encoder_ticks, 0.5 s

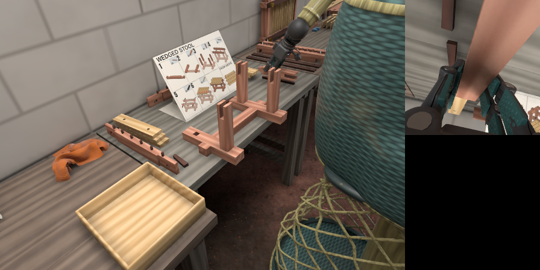R joints 139 44 16 133 -132 -35 -86, 636 -276 887, 50 8 -86, -14 99 1, 36. Torso joints 620. Base. Camera -180 743 1438, 67 -46 -59, -62 -78 -10
3635,2546,2225,3566,546,1655,1071,36,620,0,0,2048

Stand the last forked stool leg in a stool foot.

3713,2456,2279,3515,1053,1630,774,26,619,0,0,2048
